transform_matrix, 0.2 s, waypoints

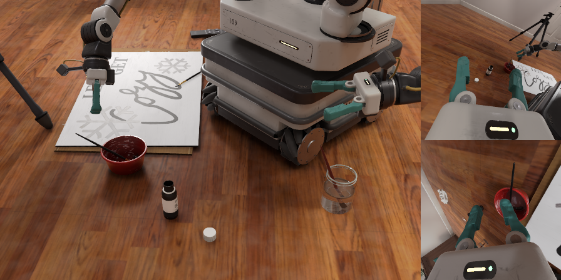R 556 -190 171, 42 50 -75, -24 -74 -63, 32. L 355 342 353, 80 -59 -13, -59 -81 8, 72. Camera 990 768 798, -52 -62 -59, -76 65 -1
right matrix: 0.872 -0.244 0.425 0.556 -0.451 -0.739 0.501 -0.190 0.191 -0.628 -0.754 0.171; gripper: 0.032
left matrix: 0.154 -0.585 0.796 0.355 -0.016 -0.807 -0.590 0.342 0.988 0.078 -0.134 0.353; gripper: 0.072

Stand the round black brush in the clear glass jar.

right matrix: 0.867 -0.339 0.364 0.565 -0.483 -0.747 0.456 -0.219 0.118 -0.572 -0.812 0.169
left matrix: 0.153 -0.586 0.796 0.355 -0.016 -0.807 -0.590 0.342 0.988 0.077 -0.133 0.353
